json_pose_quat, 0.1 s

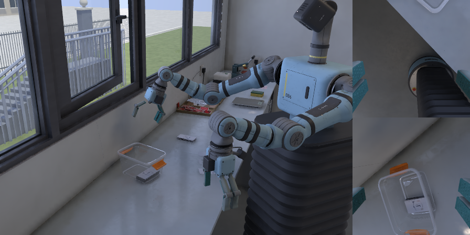R 547 -459 227, 40 -9 -91, -91 -16 -38, 120. L 552 212 223, 0 0 -100, 0 -100 0, 120. Camera 1016 937 792, -38 -85 -35, -91 40 2
{"right": {"position": [0.547, -0.459, 0.227], "rotation": [0.099, -0.740, 0.640, -0.183], "gripper": 0.120}, "left": {"position": [0.552, 0.212, 0.223], "rotation": [0.000, -1.000, 0.000, 0.000], "gripper": 0.120}}

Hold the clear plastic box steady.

{"right": {"position": [0.544, -0.432, 0.202], "rotation": [0.033, -0.815, 0.560, -0.145]}, "left": {"position": [0.552, 0.212, 0.224]}}
